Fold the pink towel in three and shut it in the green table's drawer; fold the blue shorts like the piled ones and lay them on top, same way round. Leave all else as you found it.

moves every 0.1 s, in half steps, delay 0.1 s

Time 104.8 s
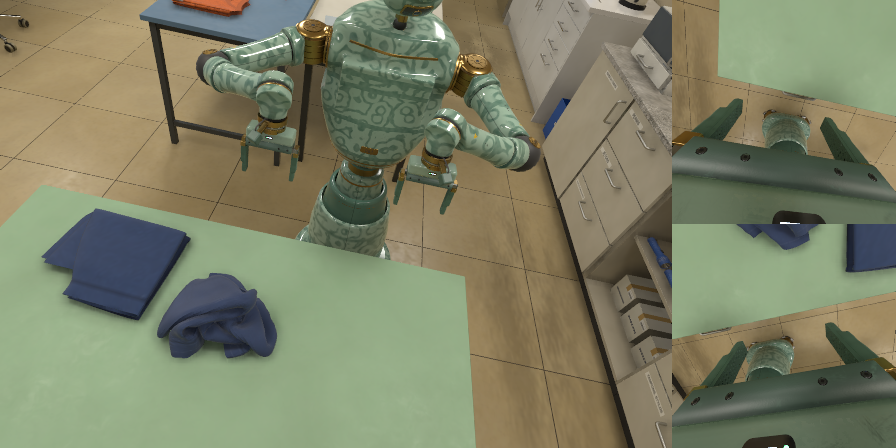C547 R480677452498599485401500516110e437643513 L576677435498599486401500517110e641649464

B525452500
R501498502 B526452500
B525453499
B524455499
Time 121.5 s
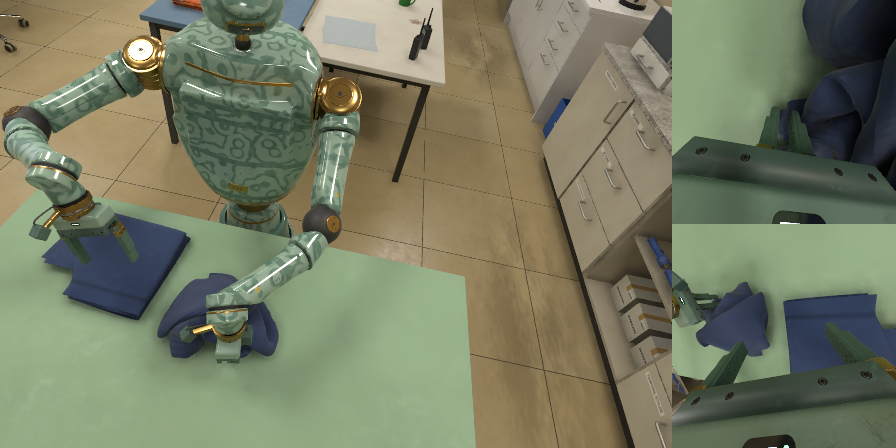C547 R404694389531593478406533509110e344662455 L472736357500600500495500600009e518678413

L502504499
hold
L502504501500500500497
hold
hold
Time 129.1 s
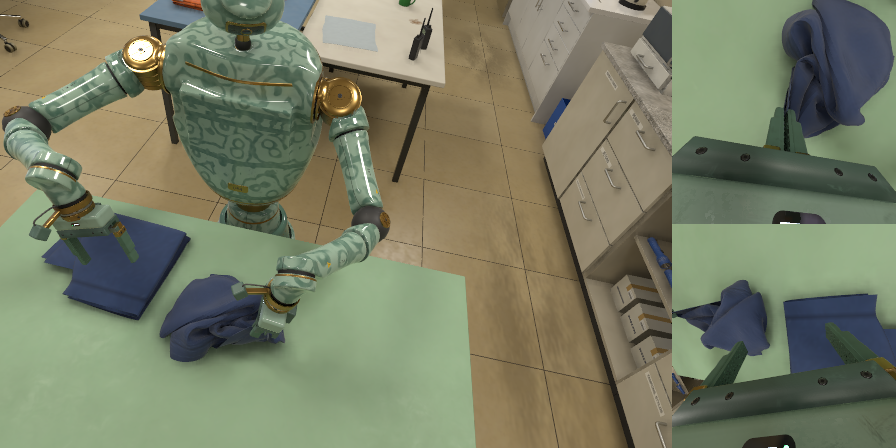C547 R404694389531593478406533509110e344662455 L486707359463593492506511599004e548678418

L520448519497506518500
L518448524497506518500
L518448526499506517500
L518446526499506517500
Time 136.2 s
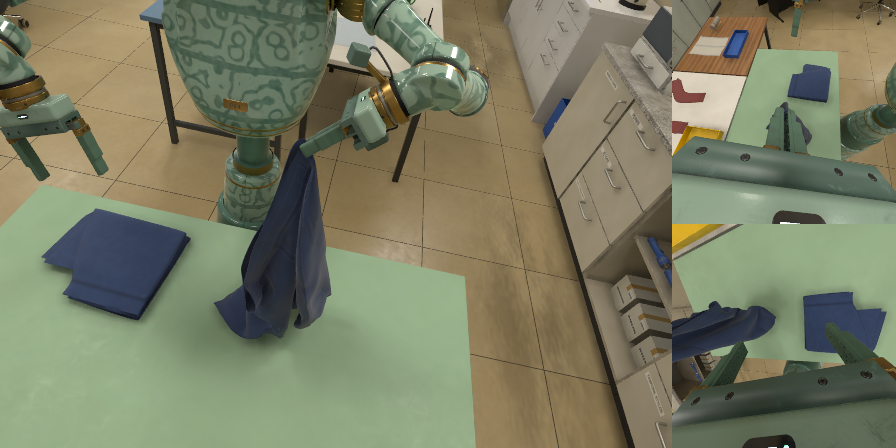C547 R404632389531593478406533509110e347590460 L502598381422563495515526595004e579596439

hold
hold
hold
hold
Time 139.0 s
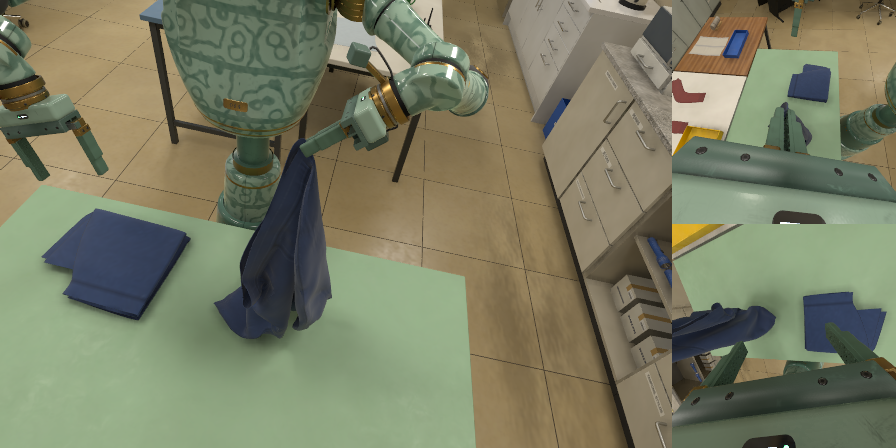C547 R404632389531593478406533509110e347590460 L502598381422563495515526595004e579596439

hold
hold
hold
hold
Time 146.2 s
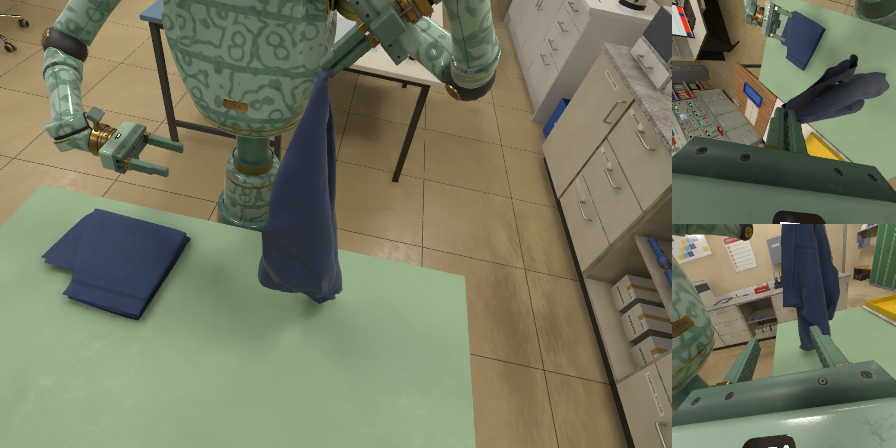C547 R435649425598509484484500401070e355634500 L507572395433574491575567497004e577586433

hold
hold
hold
hold
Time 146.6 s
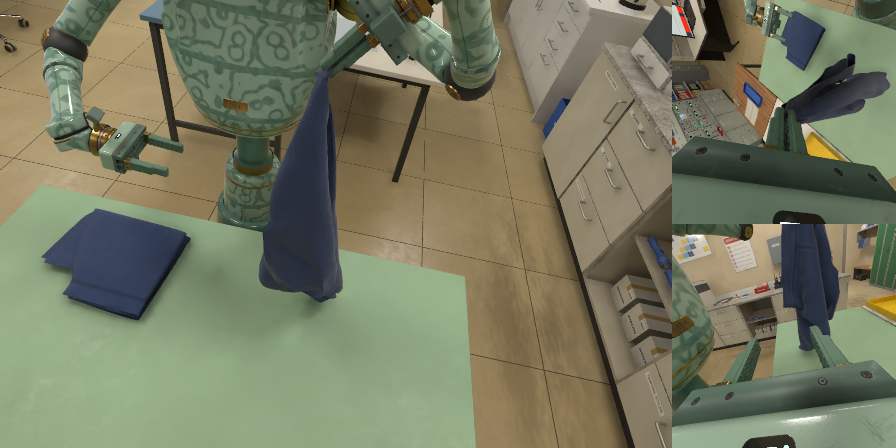C547 R435649425598509484484500401070e355634500 L507572395433574491575567497004e577586433

hold
hold
hold
hold
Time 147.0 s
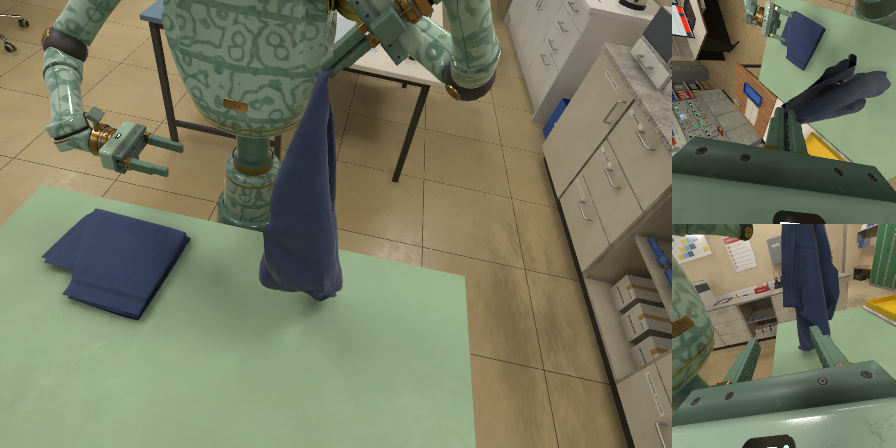C547 R435649425598509484484500401070e355634500 L507572395433574491575567497004e577586433

hold
L501498502501498502500
R506500498 L501498502507494502500
R511502495 L501498502511488503500
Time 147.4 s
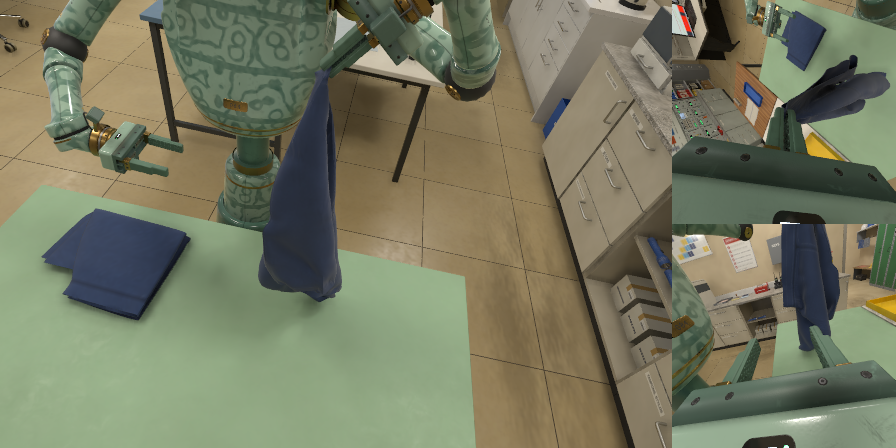C547 R435649425598509484484500401070e355634500 L507572396433574491574567499004e577586434

R513502494 L500498500515486502500
R513502494 L500498500515484502500
R511504495 L501496502516484504500
R511504495 L501498502516484504500
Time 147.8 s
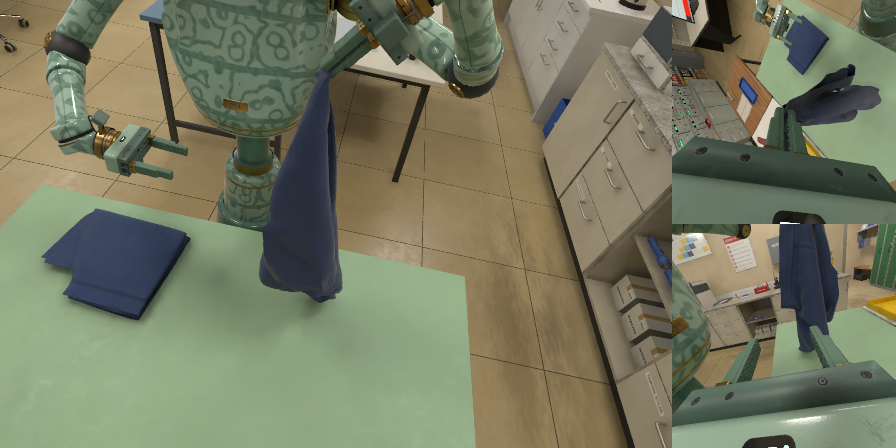C547 R438649423598509484484500401070e357635499 L507572395433574492572567514004e578585434

R513502494 L501498502516486504500
R512500492 L501498502515486502500
R513502494 L500498500515484502500
R511502495500498500500 L500498500516484504500
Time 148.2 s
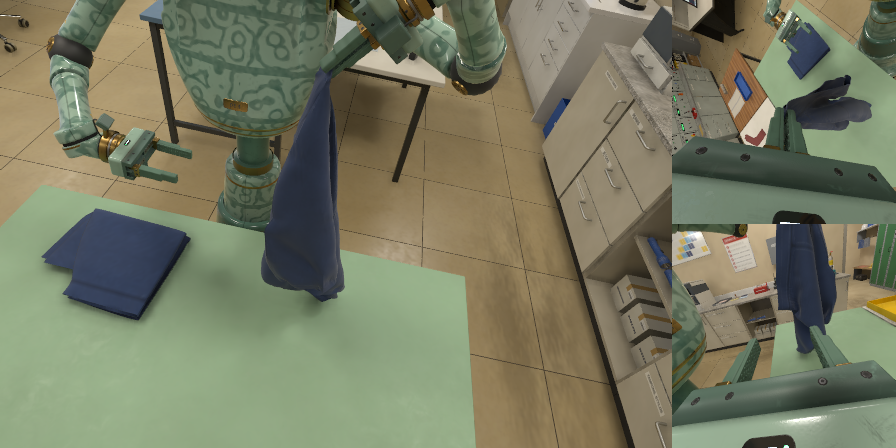C547 R441650422598509484484500401070e359636497 L507572396432573494569566530004e579583435

R511502495 L501498502516486504500
R513502494 L501498502516486504500
R513502494 L501498502516484504500
R513502494 L501498502515484502500
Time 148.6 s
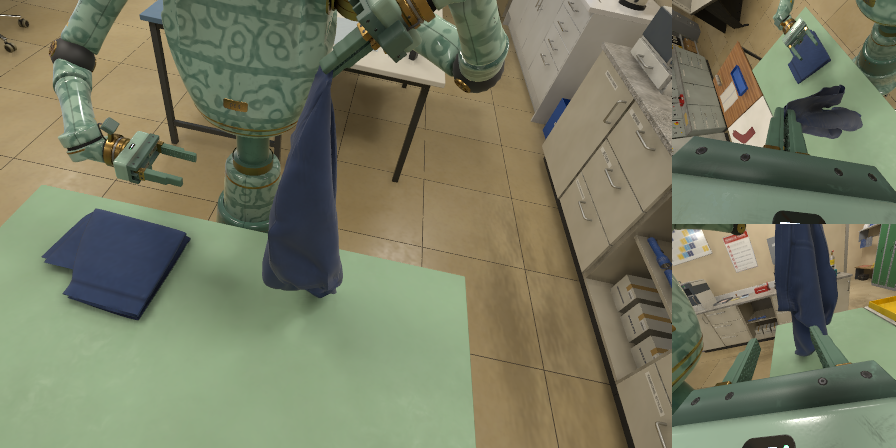C547 R444651420598508485485500401070e361637495 L507572395431572495563563546004e580582436

R511502495 L499498502515486502500
R511502495 L498498501516486504500
R513502494 L500498500516484504500
R513502494 L501498502515484502500
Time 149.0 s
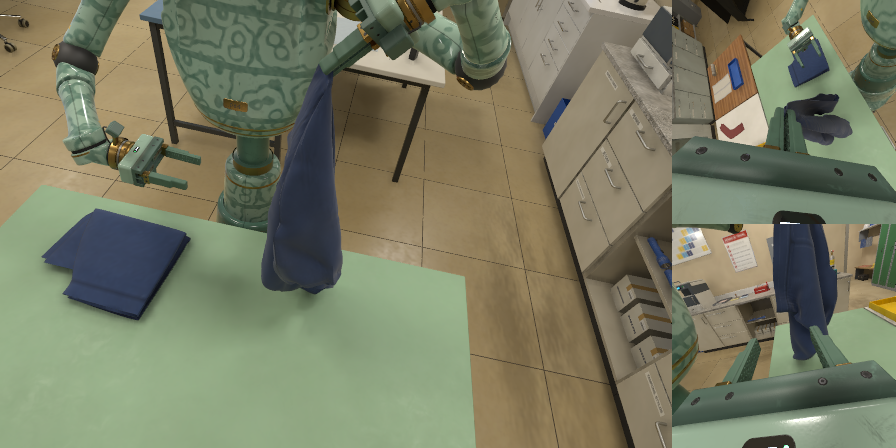C547 R446651419598508485485500401070e363638493 L507572395430572496556558560004e581582437

R511502495 L501498502515486502500
R511502495 L501498502516486504500
R512502492 L501498502516484504500
R512502492 L501498502516484504500
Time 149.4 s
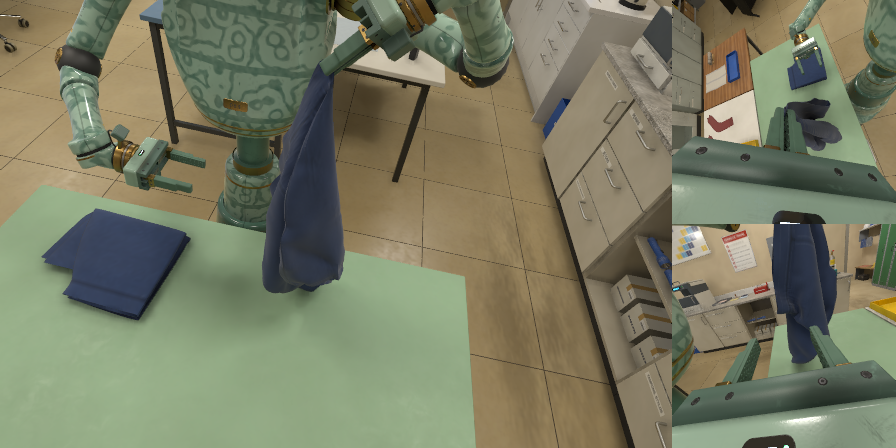C547 R449652417598508485485500401070e365639491 L507572395429571496547551572004e582581438

R511502495 L501498502515486502500
R513502494 L500498500515486502500
R513502494 L498498501516484504500
R511502495 L501498502516484504500
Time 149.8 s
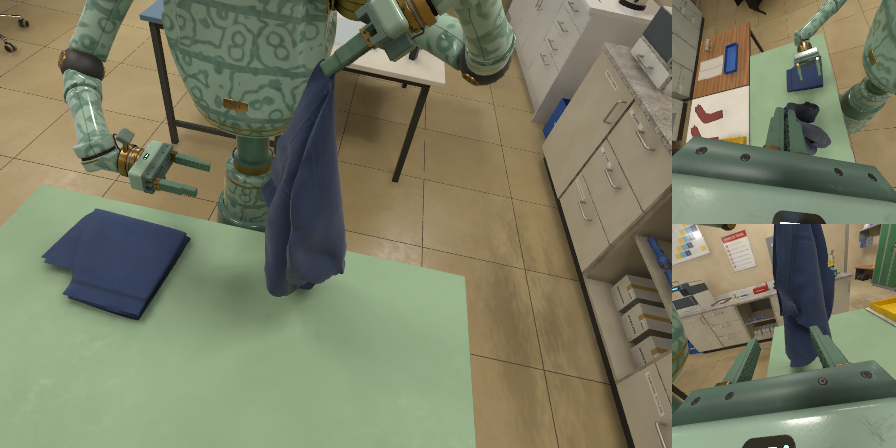C547 R452653416598508485485500401070e367640490 L507572395429570496538542582004e583580439

R511502495 L501498502516484504500
R511500495 L501496502515486502500
R508500498 L501498502509492502500
R502500499
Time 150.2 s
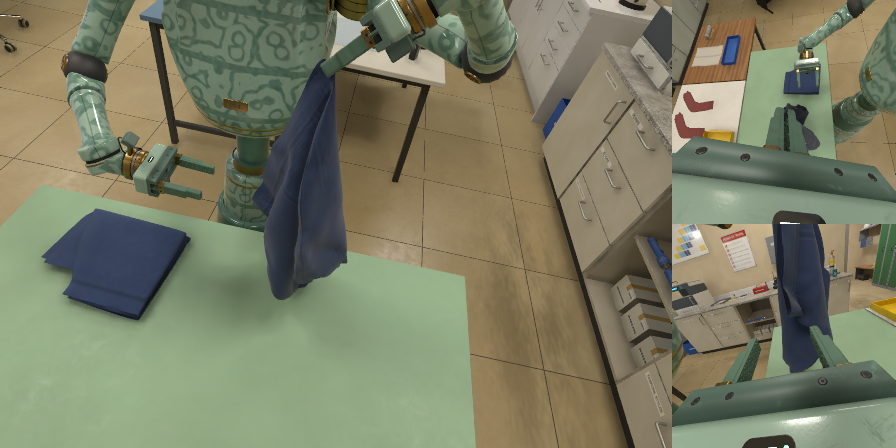C547 R454653414598508485485500401070e369640488 L507572396428569497527533590004e584579440

hold
hold
hold
hold
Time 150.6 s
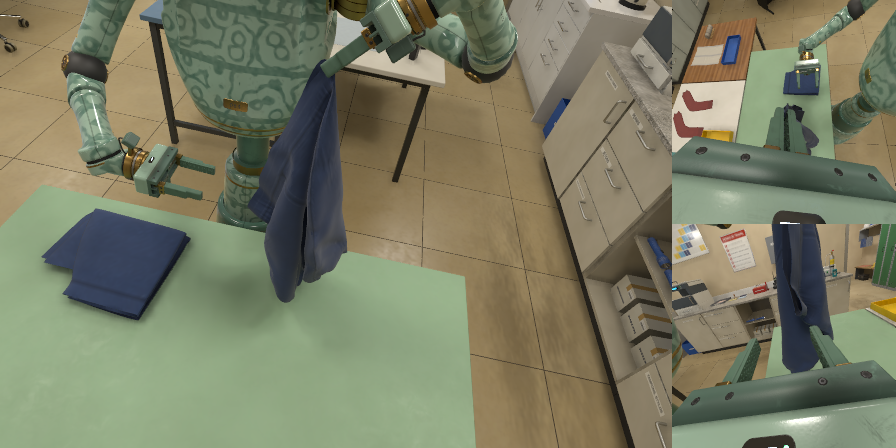C547 R454653414598508485485500401070e370640488 L507572396428569496527533590004e584579440

R499498502
hold
hold
hold
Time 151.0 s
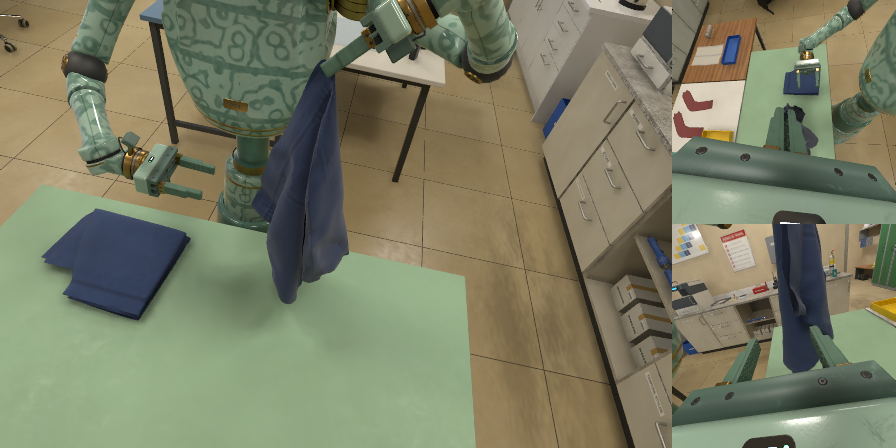C547 R454653414598509485485500401070e369640488 L507572395428569496527533590004e584579440

hold
hold
hold
hold
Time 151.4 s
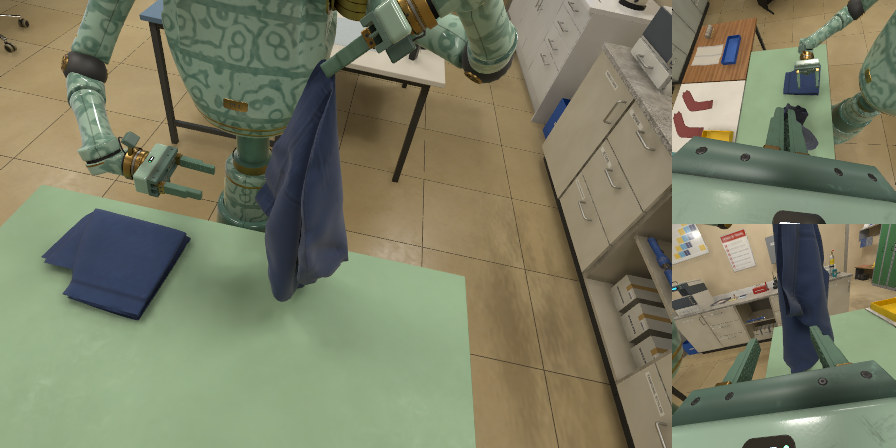C547 R454653414598509485485500401070e369640488 L507572395428569496527533590004e584579440

hold
hold
hold
hold
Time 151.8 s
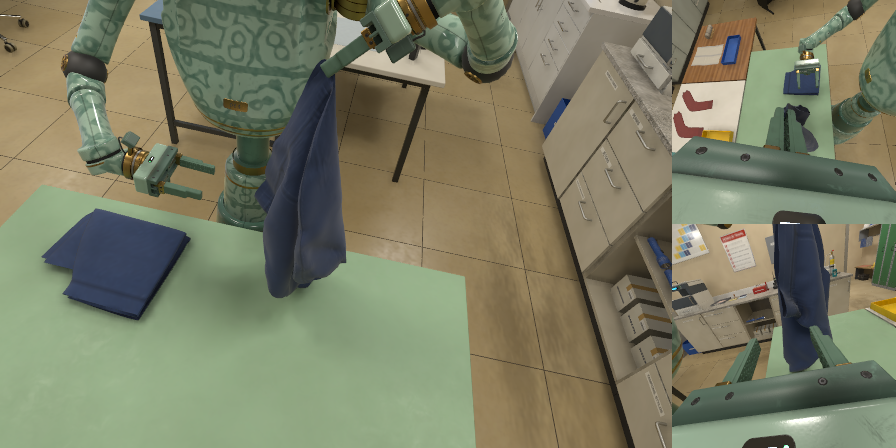C547 R454653415598508485485500401070e369640488 L507572395428569496527533590004e584579440

hold
hold
hold
hold
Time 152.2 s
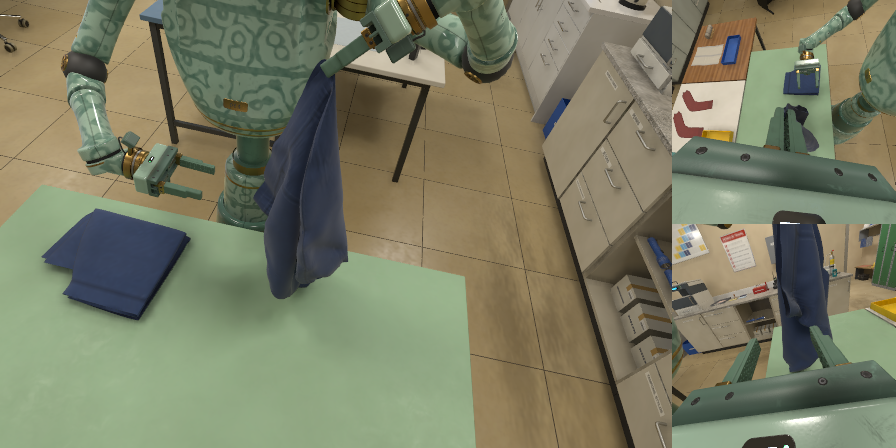C547 R454653415598508485485500401070e369640488 L507572395428569496527533590004e584579440

hold
hold
hold
hold
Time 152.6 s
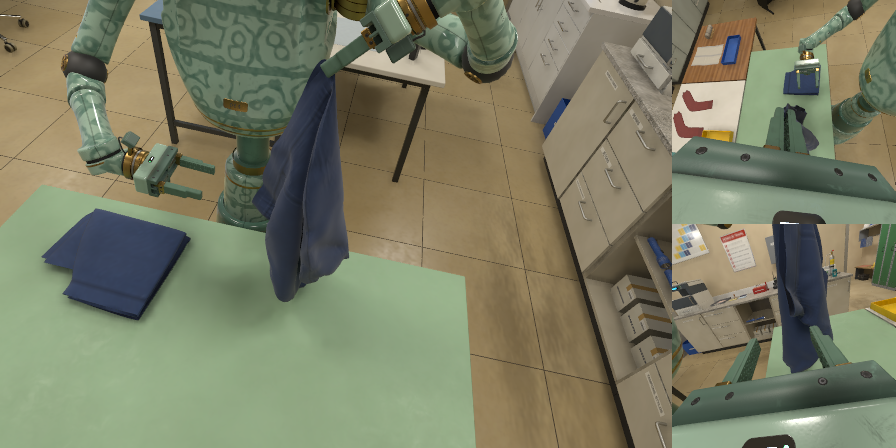C547 R454653415598508485485500401070e369640488 L507572395428569496527533590004e584579440

hold
hold
hold
hold
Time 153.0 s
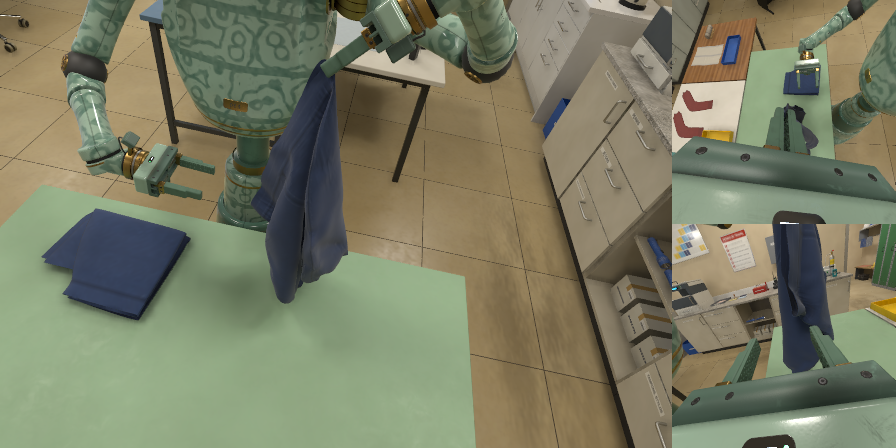C547 R454653415598508485485500401070e369640488 L507572395428569496527533590004e584579440

hold
hold
hold
hold
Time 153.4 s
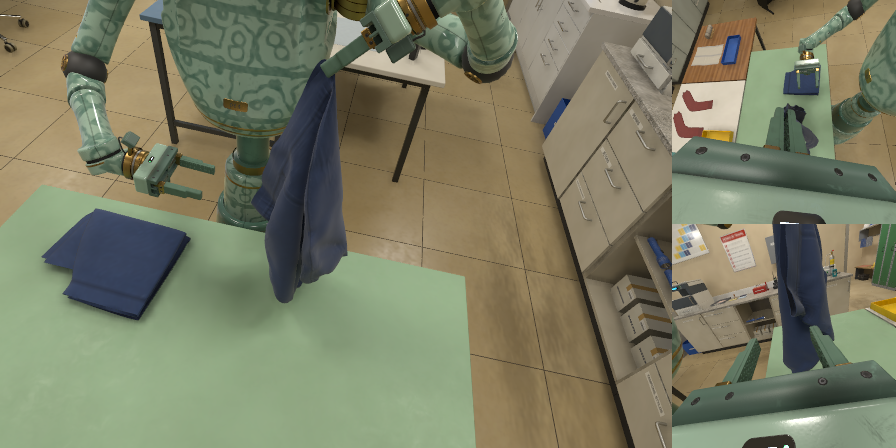C547 R454653415598508485485500401070e369640488 L507572395428569496527533590004e584579440

hold
hold
hold
hold
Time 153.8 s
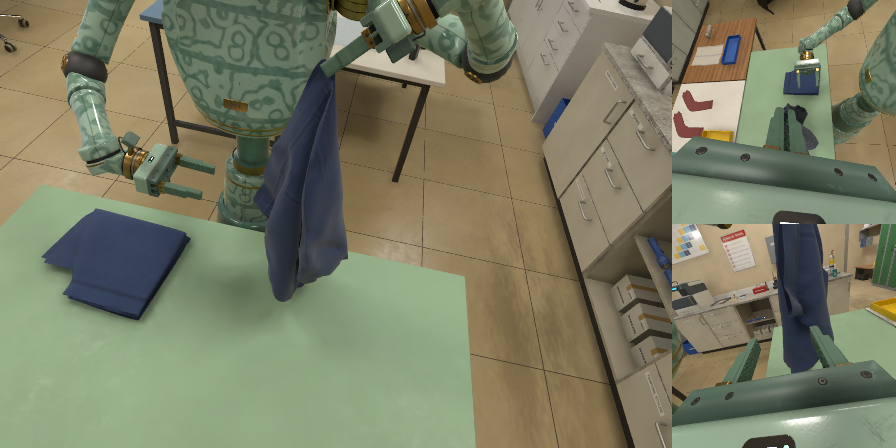C547 R454653415598508485485500401070e369640488 L507572395428569496527533590004e584579440

hold
hold
hold
hold
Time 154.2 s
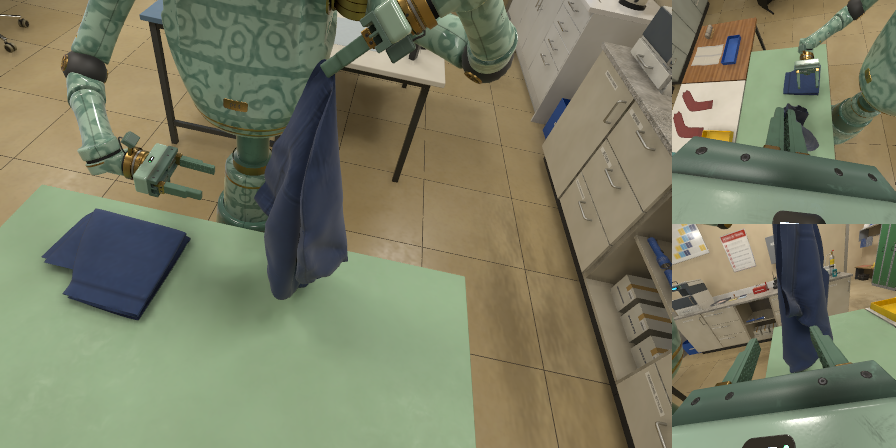C547 R454653415598508485485500401070e369640488 L507572395428569496527533590004e584579440

hold
hold
R513500500498512501497
R527500500498524501493
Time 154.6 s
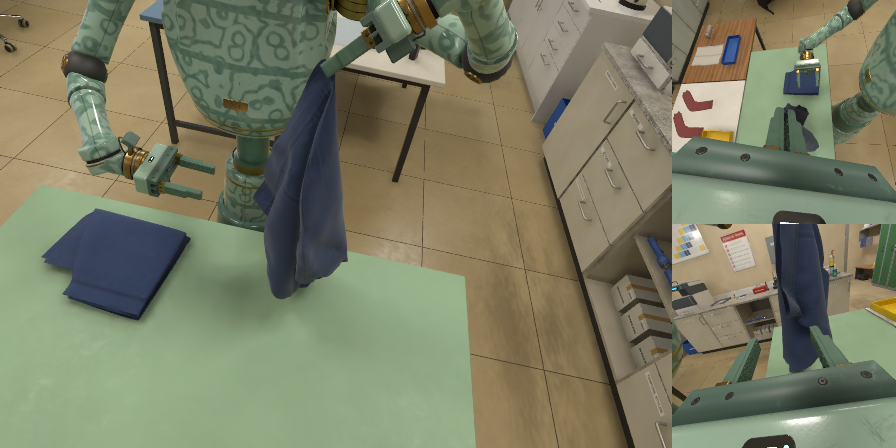C547 R454653414598509484484500401070e369640488 L507572395428569496527533590004e584579440

R534500502500530500500e507512538
R532498503500530500497e506510534 Le496504495
R530500502501530502500e512512532
R532500501501530502497e514512527
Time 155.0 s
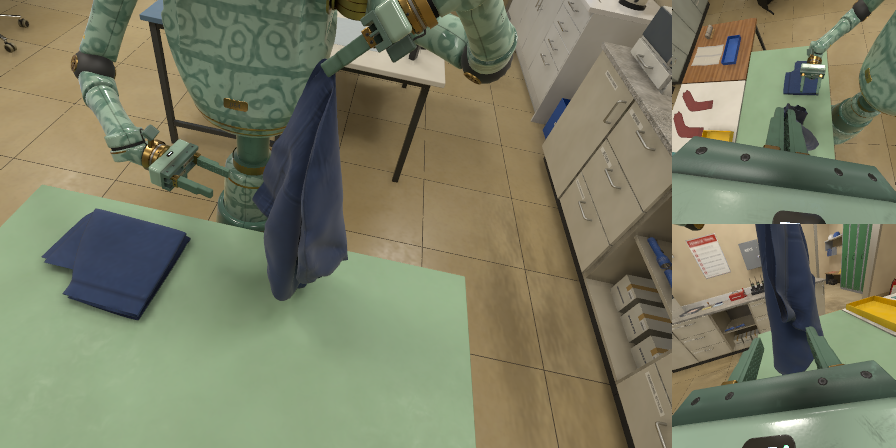C547 R461653415592509463463500407060e371643495 L507572396428569496527533590004e584579440

R532500501500530500500
R532500503500530500496
R532498503498530501500
R534496502498530501497
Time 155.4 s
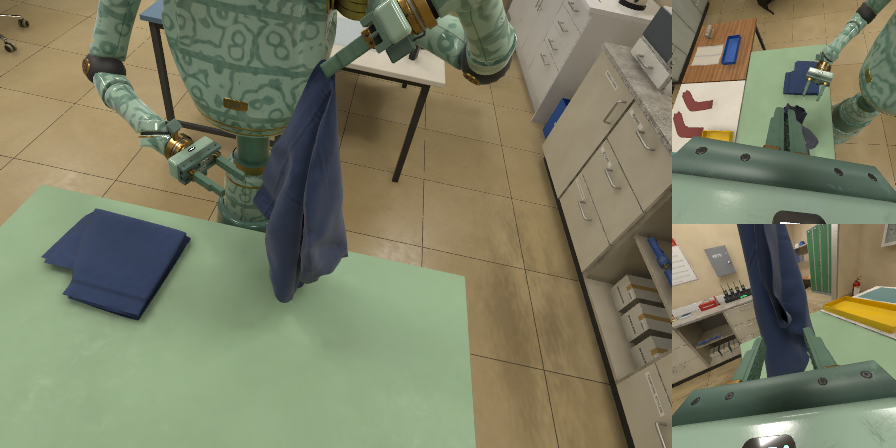C547 R468653415582509444443500418053e375646500 L507572395428569496527533590004e584580440

R532498501500530500500
R527502500501530502500
R517502501501520502500
L498498501
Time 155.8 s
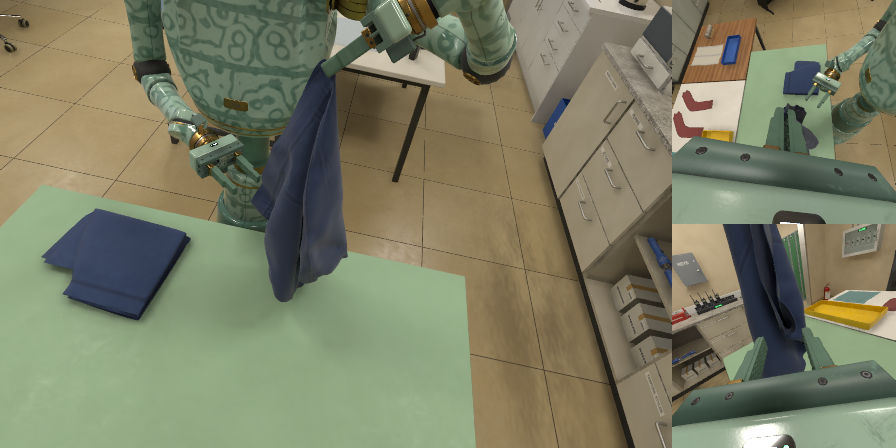C547 R474653415569508428427500431050e398652516 L507572396428569496527533590004e584580440

R498500499
hold
hold
hold
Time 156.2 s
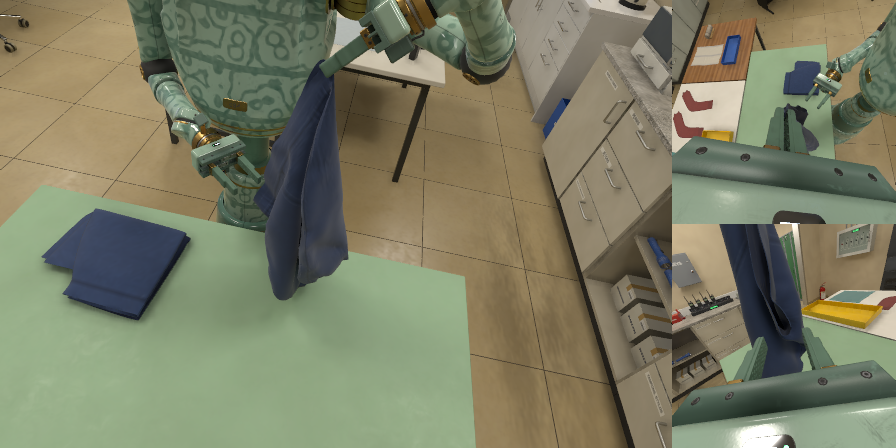C547 R474653415567509427426500432050e402652518 L506572395428569496527533590004e584580440

hold
hold
hold
hold
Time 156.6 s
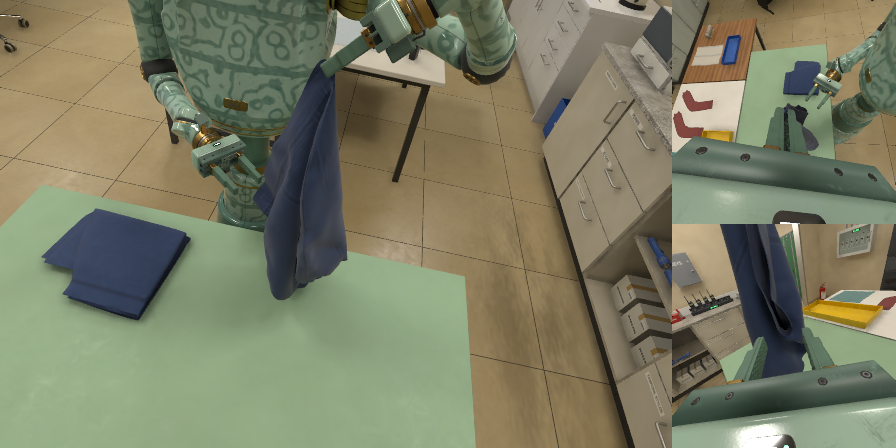C547 R474653415567509427426500432050e402652518 L507572396428569496527533590004e584580440

hold
hold
hold
hold
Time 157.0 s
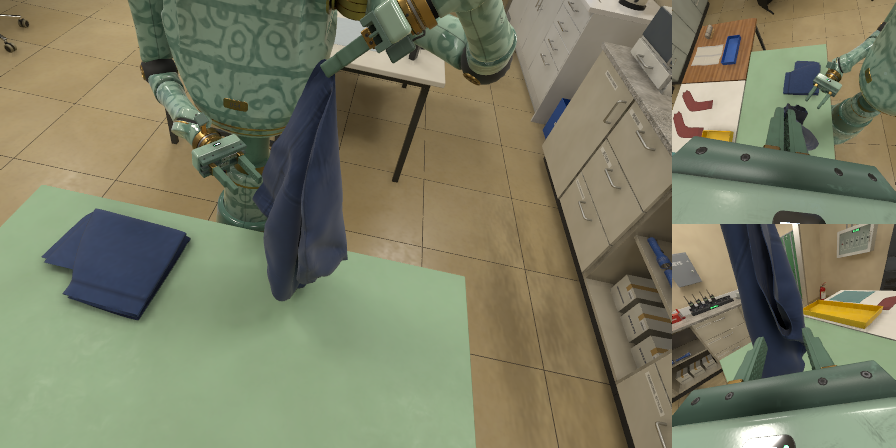C547 R474653415567509427426500432050e402652518 L507572396428569496527533590004e584580440

hold
hold
hold
hold
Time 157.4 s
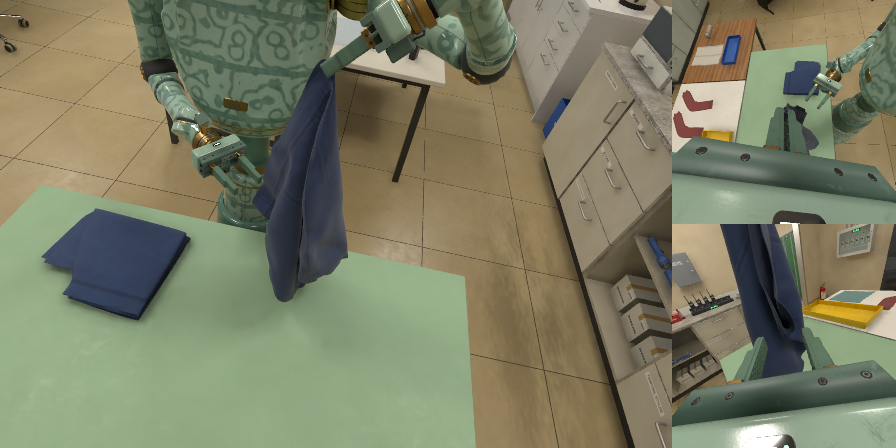C547 R474653415567509427426500432050e402652518 L507572396428569496527533590004e584580440

hold
hold
hold
hold
R510500491
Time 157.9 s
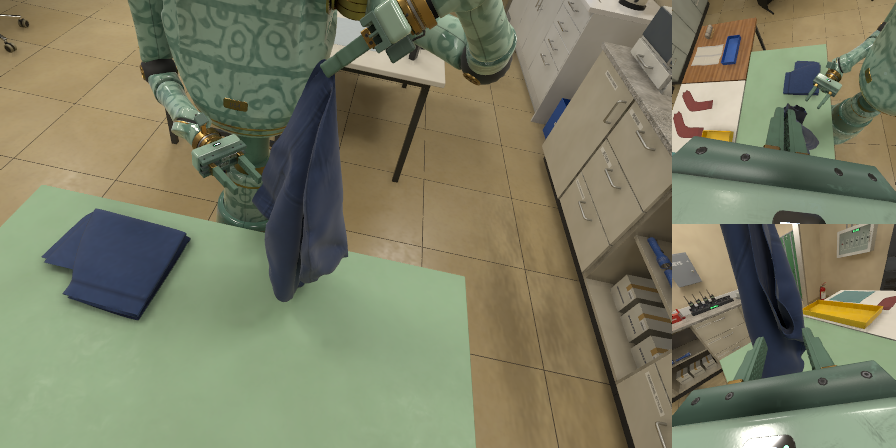C547 R474653415567509427426500432050e402652518 L507572396428569496527533590004e584580440

R521502479
R526502474
R525502472
R526502474500498500500
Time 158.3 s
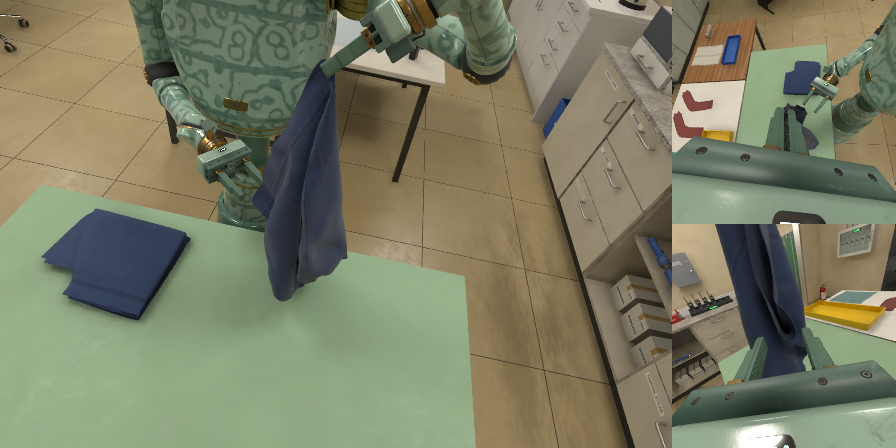C547 R479653410567509427426500432050e406653514 L507572395428569496527533590004e584580440

R524502474
R524502474
R522502477
R514500485
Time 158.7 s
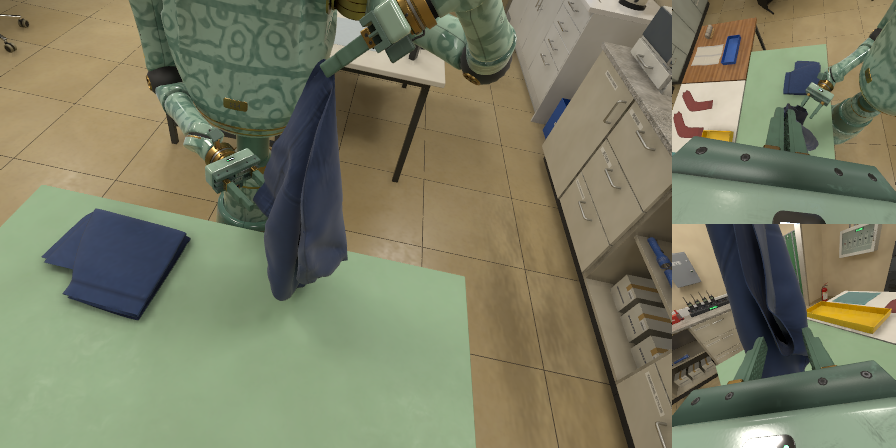C547 R484654404568508427427500432050e410652507 L507572396428569496527533590004e584580440

hold
hold
R499500502500500500460
R499500502500500500460
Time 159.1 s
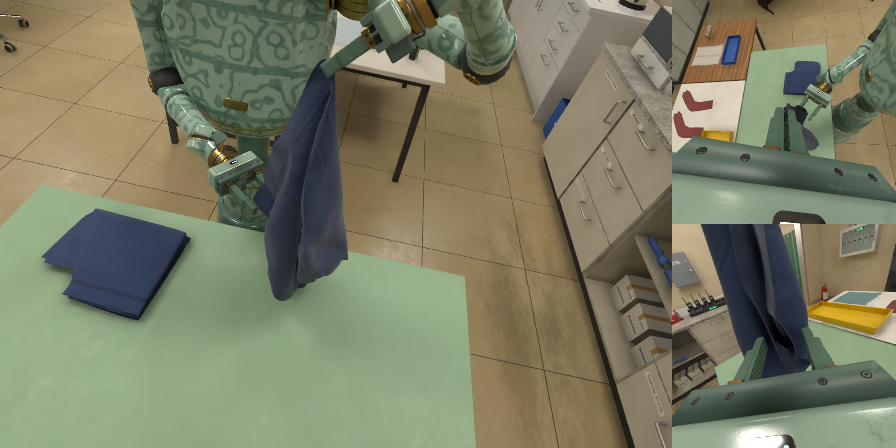C547 R485654403568508427427500432050e411652505 L507572396428569496527533590004e584580440

R500500500500500500460
R500498500500500500491
R498498501500500500495
hold
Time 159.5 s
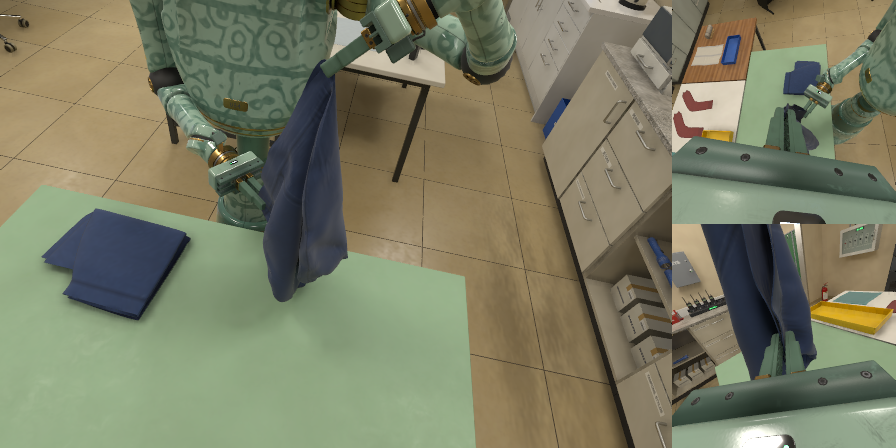C547 R485654403568508427427500432003e411652505 L507572395428569496527533590004e584580440

hold
R501500502
hold
hold
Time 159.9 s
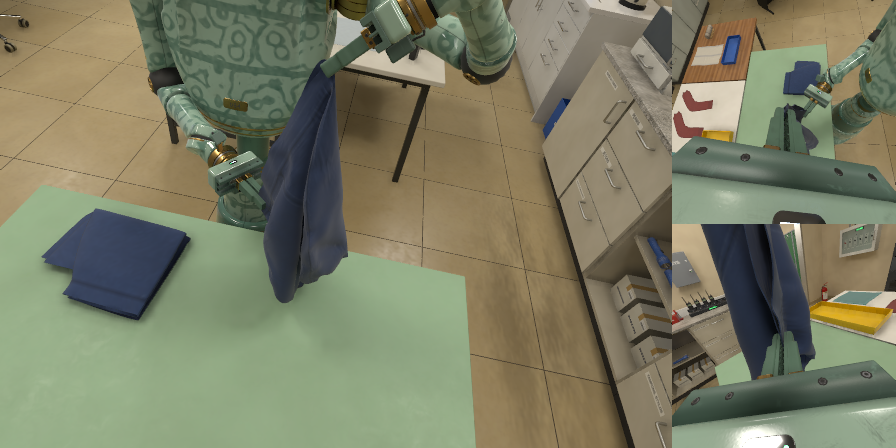C547 R485654403568509427427500432003e411652505 L507572395428569496527533590004e584580440

hold
hold
hold
hold
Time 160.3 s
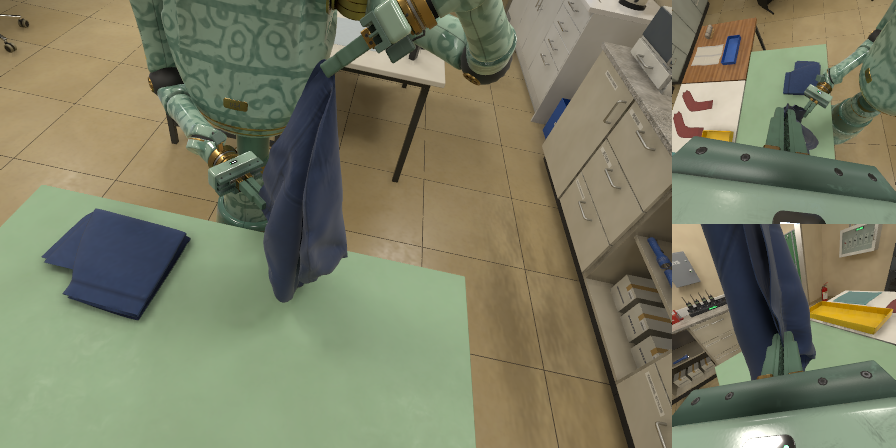C547 R485654403568509427427500432003e411652505 L507572396428569496527533590004e584580440

hold
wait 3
R480490502504496505500 L497502503
R458482506506492513500 L495508504502498501500
R450478508506490515500e475502501 L495510504
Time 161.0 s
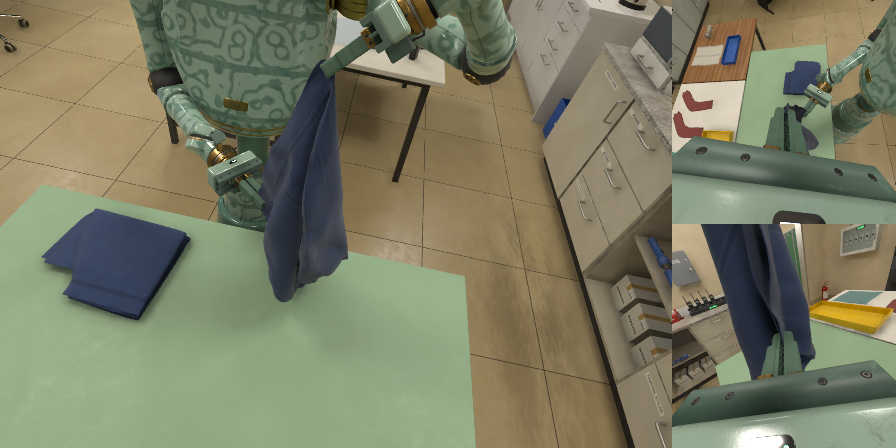C547 R484653403569510428428500431003e411652506 L507572396428569496527533590004e584580440

R452478506506490515500e469500493 L493508504
R452478506506490515500e460500485 L495510504500498500500
R451478504508488514500e454498478 L494510502
R454478505508488514500e451494475 L494510502502498501500
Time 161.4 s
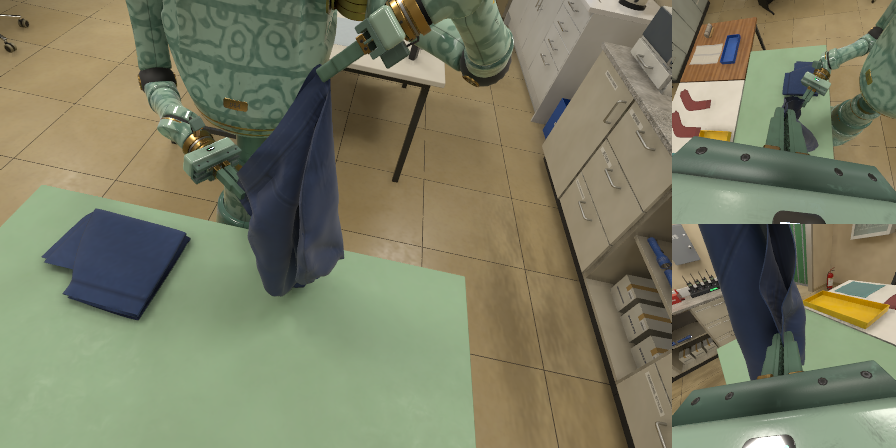C547 R473649405572522434433495426003e404653505 L505575396427569496526532591004e584581440

R452476506506490513500e448490472 L495508504502498501500
R452478506506490513500e443488471 L495510504
R452478506508488514500e442484467 L495510504501498502500
R452478506508488514500e444480464 L495510504
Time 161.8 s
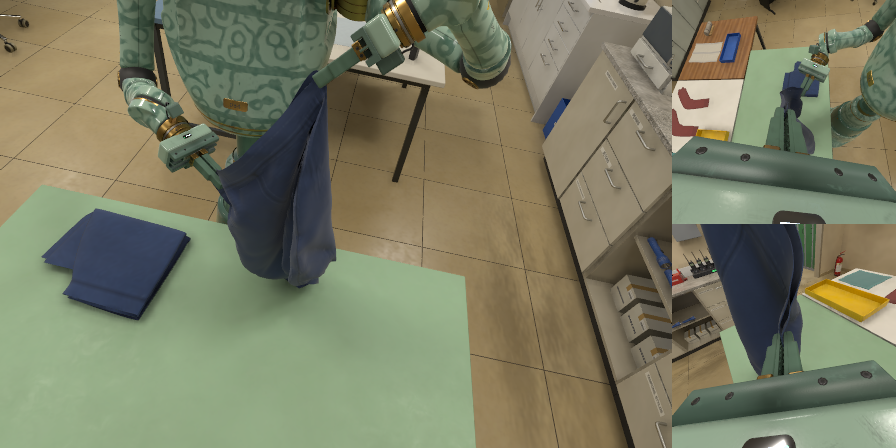C547 R463644406574533441440493420003e392651499 L504577397427568496524531592004e585583441

R452478506506490515500e442478465 L495510504502498499500
R454478505506490513500e442474465 L495508504502498499500
R452476506506488513500e442470465 L493508504501498502500
R452476506508488514500 L495510504501498502500
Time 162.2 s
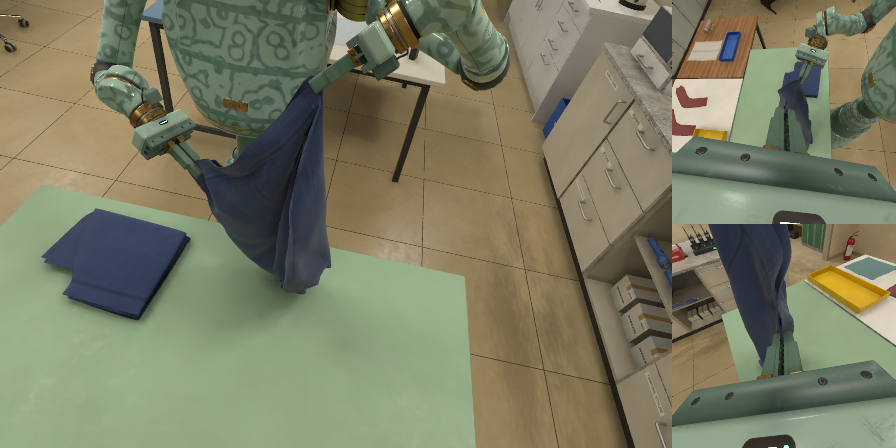C547 R453640407574544449447491415003e380646492 L503580397427568496523530593004e585584442

R454476505508490514500 L495510504
R460466506505492515500 L495510504502498501500
R464456504501492518500 L495510504
R466450506500492521500 L495510506502498501500
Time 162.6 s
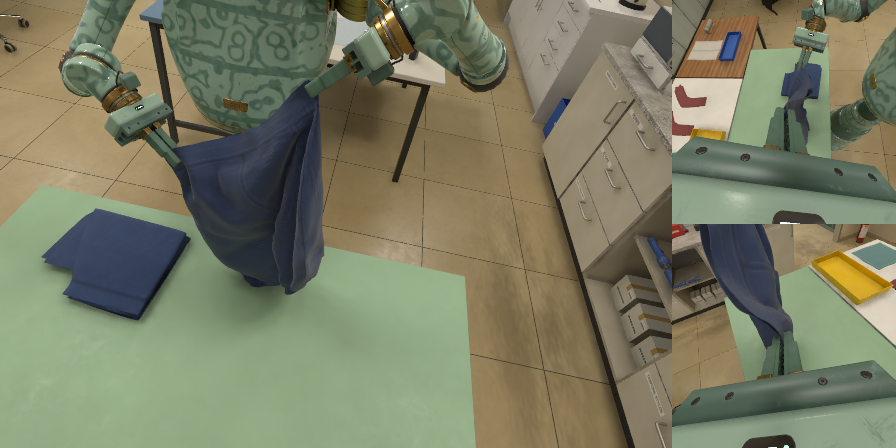C547 R443634408572554457455490411003e368638485 L502582397426567495521530593004e585585442

R468448505500492521500 L495510504
R468450505501492518500 L495510504501498502500
R468450505501492518500e470446461 L495510504501498502500
R468448505501492518500 L495508504502498501500
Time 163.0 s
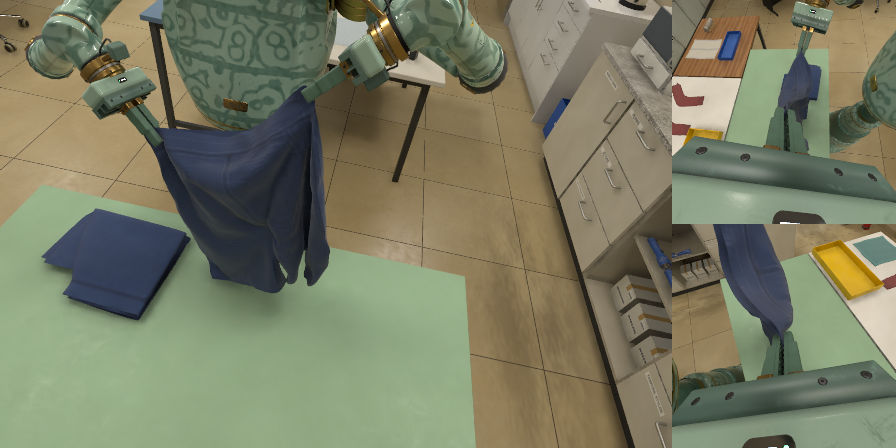C547 R436623410565565461462484409003e359626475 L500585398426567495520529594004e586587443

R468448505499494519500 L495508504502498501500
R468448505499494519500 L495510504
R468450505502492520500 L495510506501498502500
R466450506502492520500 L495510506502498501500
